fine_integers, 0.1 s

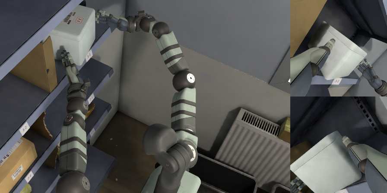R 559 -456 701, 22 98 2, 97 -22 5, 23, tips 46 87 63, 22 119 84, 4 126 89, -15 122 82. L 516 -283 703, -6 -100 -2, -100 6 -4, 24, tips 47 -87 62, 22 -119 84, 3 -128 85, -15 -121 82. Camera 2 474 1715, 20 -57 -80, -88 -46 10
55885,-45590,70117,-13381,-11238,-14134,2274,4627,8695,6256,2195,11861,8397,399,12597,8938,-1493,12200,8154,51558,-28276,70335,11538,-12795,11852,2404,4681,-8711,6223,2199,-11901,8354,316,-12849,8538,-1483,-12142,8167

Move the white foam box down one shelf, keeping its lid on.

57955,-44500,70226,-13379,-11238,-14169,2282,4628,8691,6258,2211,12035,8132,399,12855,8590,-1490,12197,8159,53675,-28666,70443,11540,-12797,11888,2401,4691,-8705,6227,2199,-12001,8254,319,-12853,8532,-1492,-12145,8162
